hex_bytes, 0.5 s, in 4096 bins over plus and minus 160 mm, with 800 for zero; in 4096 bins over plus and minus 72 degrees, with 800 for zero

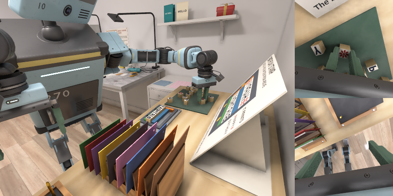R -278 205 259, -1 100 0, -74 0 -67, 110. L 267 330 680, -1 100 1, -97 0 -26, 23. Base. Camera 366, -3 41 91, 100 7 0

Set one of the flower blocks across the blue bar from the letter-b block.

8008008008008008000008F7A806BF802801905D85800800800
